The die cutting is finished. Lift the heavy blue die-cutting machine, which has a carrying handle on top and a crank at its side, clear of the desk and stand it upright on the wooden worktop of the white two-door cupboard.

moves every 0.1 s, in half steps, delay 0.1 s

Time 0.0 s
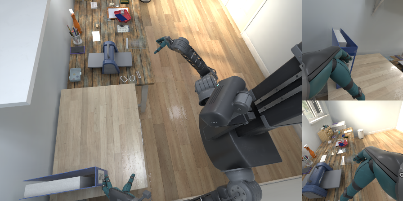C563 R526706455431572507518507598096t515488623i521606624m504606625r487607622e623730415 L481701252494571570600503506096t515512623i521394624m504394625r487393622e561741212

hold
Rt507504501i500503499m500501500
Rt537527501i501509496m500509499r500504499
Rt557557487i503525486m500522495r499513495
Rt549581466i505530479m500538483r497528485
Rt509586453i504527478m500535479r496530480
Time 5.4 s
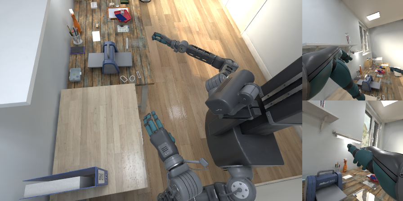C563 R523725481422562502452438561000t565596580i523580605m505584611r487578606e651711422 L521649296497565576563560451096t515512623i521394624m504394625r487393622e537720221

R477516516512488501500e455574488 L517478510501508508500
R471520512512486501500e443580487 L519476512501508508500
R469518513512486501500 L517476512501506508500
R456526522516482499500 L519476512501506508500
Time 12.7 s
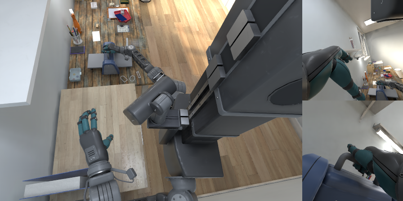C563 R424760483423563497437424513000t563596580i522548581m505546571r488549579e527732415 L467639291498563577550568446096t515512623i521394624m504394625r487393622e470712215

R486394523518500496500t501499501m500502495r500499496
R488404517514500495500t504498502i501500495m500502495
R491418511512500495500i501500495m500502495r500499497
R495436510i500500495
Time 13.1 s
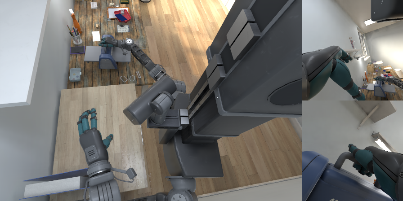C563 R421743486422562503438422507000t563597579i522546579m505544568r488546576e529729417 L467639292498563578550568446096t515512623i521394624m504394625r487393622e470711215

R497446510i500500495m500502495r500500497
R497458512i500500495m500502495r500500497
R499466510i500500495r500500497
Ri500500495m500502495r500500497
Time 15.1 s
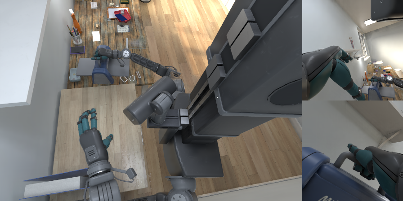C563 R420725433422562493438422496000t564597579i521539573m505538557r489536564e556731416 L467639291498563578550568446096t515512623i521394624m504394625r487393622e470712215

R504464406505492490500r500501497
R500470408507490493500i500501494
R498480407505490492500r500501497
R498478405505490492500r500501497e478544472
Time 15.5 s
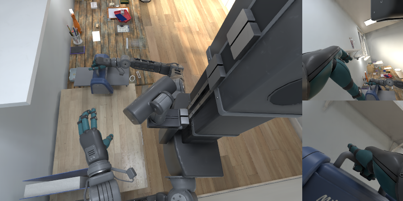C563 R420723411423563488437423492000t564597579i522539572m505537556r489535563e560725419 L467639292498563578550568446096t515512623i521394624m504394625r487393622e470712215

R496474403505490492500e471556461
R496476403505490488500i501501495m500504497r500501497e467552461
R498476403505492488500e463544463
R498478402505492490500i500501495r499501497
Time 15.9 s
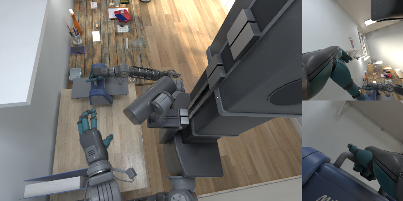C563 R420723388425564484437423488000t564597579i522538571m505537556r489534562e556737410 L467639292498563578550568446096t515512623i521394624m504394625r487393622e470712215

R499478400505490490500i500502495
R499478400505488490500i500502495r500501497
R498482402505488492500e459532460
R498490405505488492500i500501495r500501497e463530461
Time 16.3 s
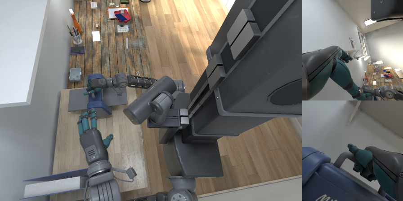C563 R419723366427565479437424484000t564597579i522538570m505537557r488534560e550746401 L467639292498563578550568446096t515512623i521394624m504394625r487393622e470712215

R499504420507490491500
R499514440r500500497
R499518468505498492500i500501495
R501514488
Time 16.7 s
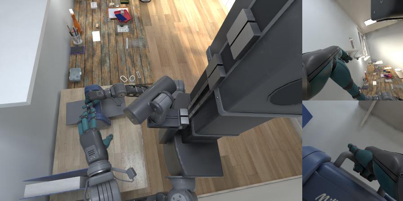C563 R419728348429566476437425480000t563597579i522537569m506537557r489533559e547752390 L467639292498563578550568446096t515512623i521394624m504394625r487393622e470712215

R502508500r500501497
R500500504i500501495
R500496502
R498498502r500501497
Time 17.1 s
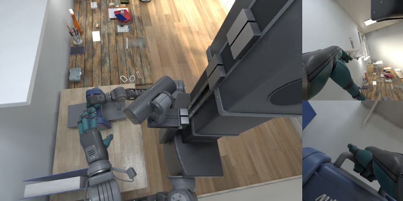C563 R419735347428565475438424481000t564597579i522536566m506537556r489533557e550753389 L467639292498563578550568446096t515512623i521394624m504394625r487393622e470712215

R498498502i501501496
R498498502i501501496
R498502502r499501497
R498506502i500501497
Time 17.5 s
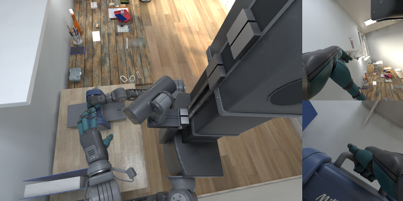C563 R420736347428565475438424480000t564597579i522536563m506537556r489534556e551752389 L467639292498563578550568446096t515512623i521394624m504394625r487393622e470712215

hold
Rr500501497
hold
Ri500501499
R492520501504500498500t500499501i500501498m499503497
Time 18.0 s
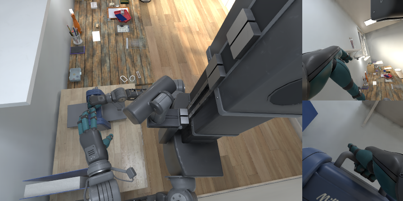C563 R420737347429566475437425480000t564597579i522536561m506538555r488534553e551752389 L467639292498563578550568446096t515512623i521394624m504394625r487393622e470712215

R494522501i500503511m499501512r500502511
R498524504i500517532m499512537r500513537
R504526504t500498502i501541542m500541554r499540550
R508528505t501498502i502539529m501545542r499545538
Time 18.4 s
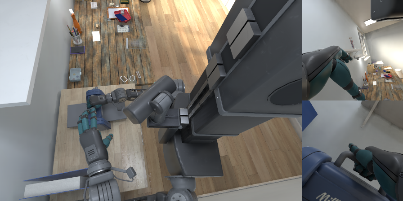C563 R420737347427564475439423480000t562599578i521539575m504537569r488535568e551752389 L467639292498563578550568446096t515512623i521394624m504394625r487393622e470712215

R514530505t502497503i501527511m500531518r499526514
R518528504t504496503i500511502m499513503r499511503
R520528504i500504501m500506500
R518526504t504496503
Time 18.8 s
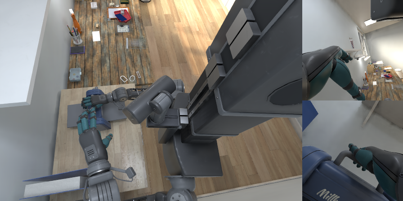C563 R421737348428565476438424480000t562598578i523579604m505580611r487575605e553751390 L467639292497563578550568446096t515512623i521394624m504394625r487393622e470712215

R514522503t504495503
R510518501
R506510499t504495503
R504498496
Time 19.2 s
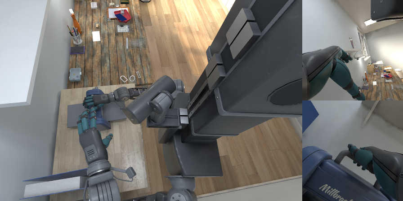C563 R424737349428565476438424480000t563596580i523580605m505584611r487578606e556750391 L467639292497563578550568446096t515512623i521394624m504394625r487393622e470712215

R502474496
R500448498t501500500
R500428500t498503498
R504418502
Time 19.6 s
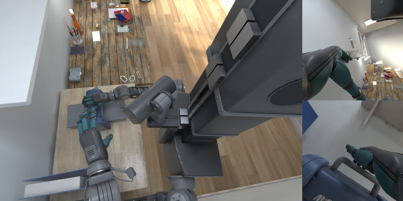C563 R424731348429566476437425479000t567592582i523580605m505584611r487578606e553751391 L467639292497563578550568446096t515512623i521394624m504394625r487393622e470712215

R506420503
R508428503e457498508
R508446501e465498505
R506464501e478496504
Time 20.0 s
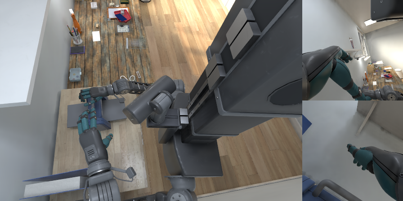C563 R425713349429567476437425479000t565595580i523580605m505584611r487578606e544751393 L467639292497563578550568447096t515512623i521394624m504394625r487393622e470712215

R502482500e488496503
Re496498502
R500500500
hold
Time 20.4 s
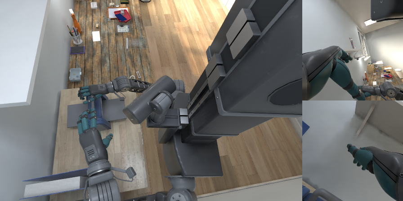C563 R426708349429567476437426479000t565595580i523580605m505584611r487578606e541750394 L467639292497563578550568446096t515512623i521394624m504394625r487393622e470712215

hold
hold
hold
hold
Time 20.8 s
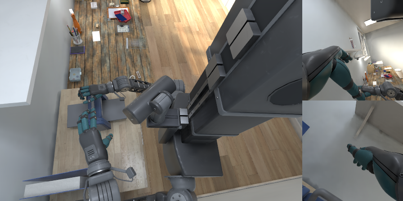C563 R426708349429567476437426479000t565595580i523580605m505584611r487578606e541750394 L467639292497563578550568446096t515512623i521394624m504394625r487393622e470712215

hold
hold
hold
hold
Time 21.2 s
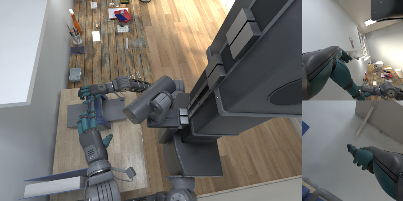C563 R426708349429567476437426479000t565595580i523580605m505584611r487578606e541750394 L467639292497563578550568446096t515512623i521394624m504394625r487393622e470712215

done
